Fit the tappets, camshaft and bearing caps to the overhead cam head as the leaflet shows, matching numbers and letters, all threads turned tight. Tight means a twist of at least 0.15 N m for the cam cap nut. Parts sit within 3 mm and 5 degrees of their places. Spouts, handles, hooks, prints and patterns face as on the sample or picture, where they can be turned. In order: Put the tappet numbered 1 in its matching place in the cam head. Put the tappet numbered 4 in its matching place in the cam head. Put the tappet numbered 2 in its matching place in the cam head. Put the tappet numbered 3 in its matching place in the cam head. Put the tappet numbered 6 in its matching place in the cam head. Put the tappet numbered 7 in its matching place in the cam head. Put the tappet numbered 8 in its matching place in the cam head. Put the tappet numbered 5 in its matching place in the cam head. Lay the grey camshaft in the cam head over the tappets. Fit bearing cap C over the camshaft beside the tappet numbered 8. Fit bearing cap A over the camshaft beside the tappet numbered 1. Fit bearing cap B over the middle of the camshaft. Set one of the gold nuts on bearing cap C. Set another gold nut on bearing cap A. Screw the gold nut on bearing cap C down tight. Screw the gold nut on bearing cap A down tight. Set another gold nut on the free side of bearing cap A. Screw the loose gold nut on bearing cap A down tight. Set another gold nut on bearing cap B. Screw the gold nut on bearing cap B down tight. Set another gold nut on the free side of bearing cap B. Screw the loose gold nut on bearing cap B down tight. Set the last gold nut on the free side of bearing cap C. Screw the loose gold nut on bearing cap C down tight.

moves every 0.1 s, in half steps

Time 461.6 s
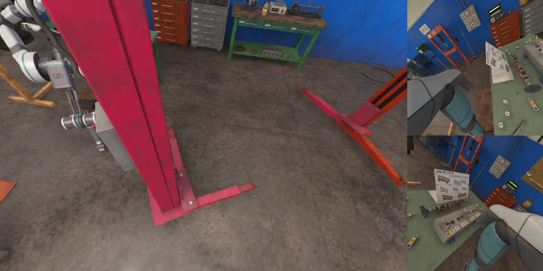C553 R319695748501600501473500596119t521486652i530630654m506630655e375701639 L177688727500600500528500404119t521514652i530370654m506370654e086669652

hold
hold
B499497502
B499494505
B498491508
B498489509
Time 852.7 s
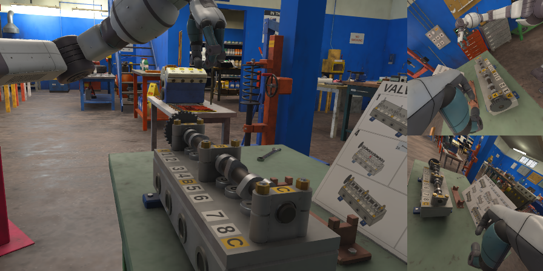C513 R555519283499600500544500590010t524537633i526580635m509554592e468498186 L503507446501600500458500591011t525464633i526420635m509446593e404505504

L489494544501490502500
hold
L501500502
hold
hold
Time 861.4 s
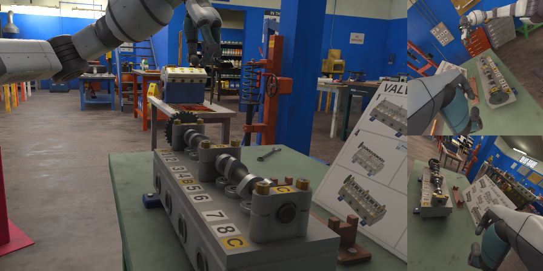C513 R555519283499600500544500590010t524537633i526580635m509554592e468498187 L502506451500600500454500589010t524463633i526420635m509446592e401505505

done
